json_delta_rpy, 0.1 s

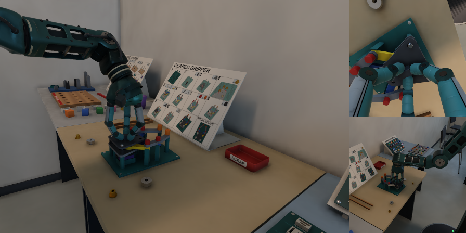R 520 -45 85, 0 0 -100, -31 95 0, 12, tips 0 -16 152, 11 7 152, -12 7 153. Base. Camera 203 -489 318, 73 61 -31, 66 -75 7

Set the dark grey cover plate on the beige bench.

{"arm": {"position": {"x": 0.1, "y": 0.0, "z": 5.4}, "grip": 0.00}}
